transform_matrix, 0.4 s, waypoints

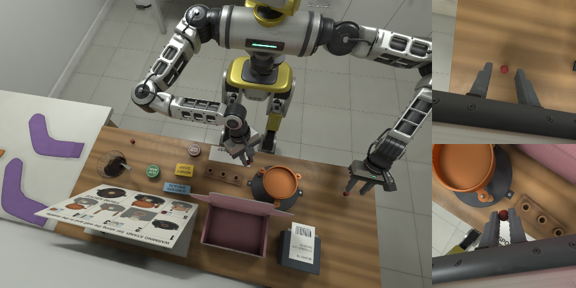R 407 11 141, 29 29 -91, 71 -71 1, 16. L 416 412 67, 41 -2 -91, -6 -100 0, 38. Base. Camera 675 0 889, -38 -14 -91, -21 98 -6
right matrix: 0.642 0.708 0.294 0.407 0.647 -0.706 0.289 0.011 0.412 0.005 -0.911 0.141; gripper: 0.016
left matrix: 0.911 -0.056 0.408 0.416 -0.050 -0.998 -0.024 0.412 0.409 0.001 -0.913 0.067; gripper: 0.038
base: 0.000 0.000 0.000

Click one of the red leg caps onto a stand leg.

right matrix: 0.582 0.766 0.271 0.412 0.696 -0.642 0.321 0.067 0.421 0.001 -0.907 0.135; gripper: 0.000
left matrix: 0.911 -0.055 0.408 0.416 -0.050 -0.998 -0.023 0.412 0.408 0.001 -0.913 0.067
base: 0.000 0.000 -0.001
